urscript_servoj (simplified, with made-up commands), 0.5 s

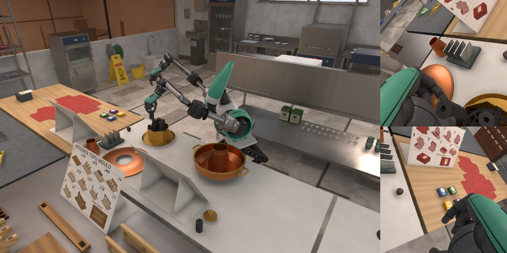R joints 146 62 -86 89 85 -99 34, 542 -350 338, 1 0 -100, 98 -17 1, 28, tips 15 17 124, 15 77 125, 7 43 74, -10 40 66, -21 39 60. L joints 133 -2 -89 61 77 -92 71, 611 -93 234, 1 1 -100, -99 -16 -1, 15, tips 14 -25 124, 15 -65 125, 7 -45 63, -10 -43 56, -22 -42 51. Torso joints 131. Base. Camera 687 1511 981, -19 -86 -48, -98 22 0
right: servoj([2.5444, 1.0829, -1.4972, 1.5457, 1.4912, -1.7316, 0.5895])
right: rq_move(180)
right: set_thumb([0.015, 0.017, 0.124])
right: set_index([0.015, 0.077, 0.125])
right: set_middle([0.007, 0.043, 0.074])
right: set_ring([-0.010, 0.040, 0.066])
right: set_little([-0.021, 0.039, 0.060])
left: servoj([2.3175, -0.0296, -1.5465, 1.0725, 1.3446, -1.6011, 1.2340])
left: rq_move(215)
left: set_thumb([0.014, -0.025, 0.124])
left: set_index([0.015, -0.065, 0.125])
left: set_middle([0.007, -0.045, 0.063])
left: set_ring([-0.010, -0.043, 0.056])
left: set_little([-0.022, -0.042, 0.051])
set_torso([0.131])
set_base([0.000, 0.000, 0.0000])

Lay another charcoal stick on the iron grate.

right: rq_move(178)
right: set_index([0.015, 0.076, 0.125])
right: set_ring([-0.010, 0.040, 0.065])
right: set_little([-0.021, 0.039, 0.059])
left: servoj([2.2897, -0.0107, -1.5506, 1.1288, 1.3327, -1.5918, 1.2703])
left: rq_move(254)
left: set_thumb([0.015, -0.039, 0.121])
left: set_index([0.017, -0.051, 0.121])
left: set_ring([-0.010, -0.043, 0.055])
left: set_little([-0.021, -0.042, 0.051])
